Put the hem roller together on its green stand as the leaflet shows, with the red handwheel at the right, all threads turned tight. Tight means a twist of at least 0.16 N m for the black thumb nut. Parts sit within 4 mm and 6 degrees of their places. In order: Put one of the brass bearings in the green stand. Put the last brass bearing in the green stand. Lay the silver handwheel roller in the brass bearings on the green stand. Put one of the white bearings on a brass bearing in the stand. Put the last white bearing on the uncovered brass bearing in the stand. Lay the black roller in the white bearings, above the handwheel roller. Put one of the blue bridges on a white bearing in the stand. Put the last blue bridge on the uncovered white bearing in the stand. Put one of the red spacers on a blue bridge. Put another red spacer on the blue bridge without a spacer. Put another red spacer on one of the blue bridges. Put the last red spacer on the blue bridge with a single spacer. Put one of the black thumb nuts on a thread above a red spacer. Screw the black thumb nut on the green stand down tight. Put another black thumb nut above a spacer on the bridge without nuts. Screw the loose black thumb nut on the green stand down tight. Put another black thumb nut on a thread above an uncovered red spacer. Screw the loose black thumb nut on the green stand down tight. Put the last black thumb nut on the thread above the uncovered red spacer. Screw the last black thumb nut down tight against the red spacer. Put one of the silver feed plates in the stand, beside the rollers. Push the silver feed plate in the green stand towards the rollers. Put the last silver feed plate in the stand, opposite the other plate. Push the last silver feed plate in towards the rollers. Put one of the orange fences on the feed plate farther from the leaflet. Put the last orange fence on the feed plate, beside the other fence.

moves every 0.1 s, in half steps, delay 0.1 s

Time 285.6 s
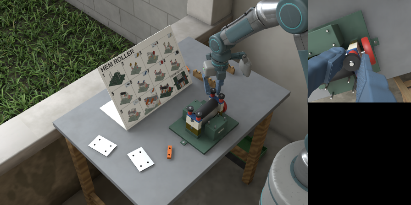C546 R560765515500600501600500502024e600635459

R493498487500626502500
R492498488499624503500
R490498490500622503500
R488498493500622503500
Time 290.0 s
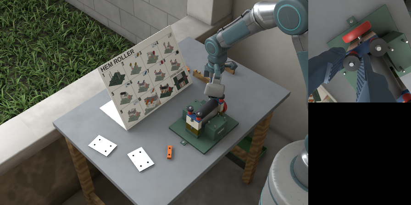C546 R556765512501600500480501402024e598635458

R491496504502622504500
R494496505501614502511
R494498500500574500500
R496496495500522500500
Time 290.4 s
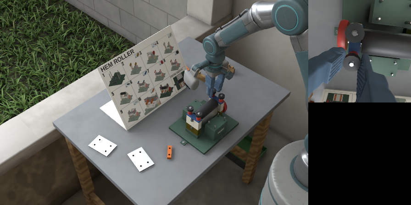C546 R554765514500600501412500452024e598636459

R499494491502456501500
R505490487502404501500
R510486485500380500500
R515484489500376500500
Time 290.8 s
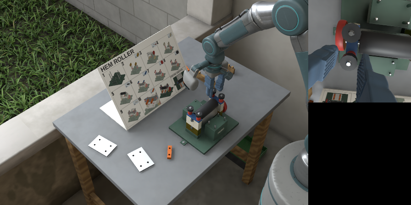C546 R554764512500600501424500435035e598635457

R518486494500376500500
R518490496499376498500
R516494501500376498500
R516496502500376498500
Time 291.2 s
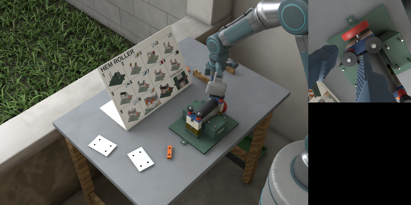C546 R557762511499600501503501400035e601633455

R517498507501378498500
R515498510501378498500
R510502513500376500500
R504506515500376500500
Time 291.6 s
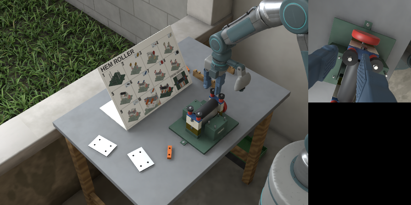C546 R560762513500600501580501440035e602633456

R502512514502378499500
R503516514502386500465
R500510506502426500500
R494502499502480500500
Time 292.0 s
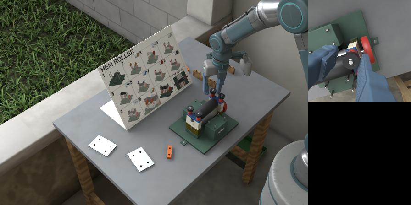C546 R561764516499600500597501523035e601635459

R499498491500546500500
R498498487500596500500
R497498485500620502500
R496498484500624502500
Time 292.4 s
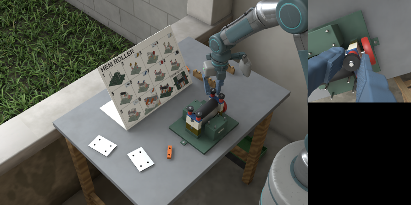C546 R560765515500600501600500502025e600635459

R493498485498624502500
R490498487499624503500
R490498490500624503500
R488498493500622503500
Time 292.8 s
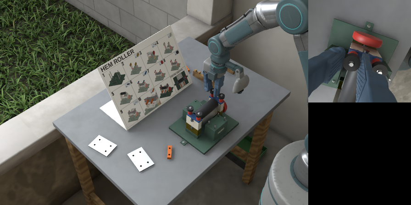C546 R559765513500600501564500423025e600634458

R487498496501622503500
R488498497500624502500
R488498500500624504500
R490498502500614502510
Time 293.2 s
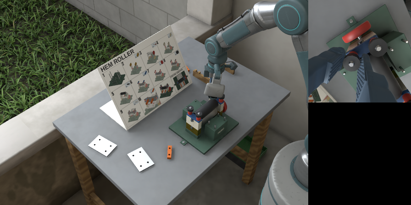C546 R556765512501600500480500402025e598635458

R493498499501572502500
R496496495501520502500
R502486490501456501500
R509478489500404500500
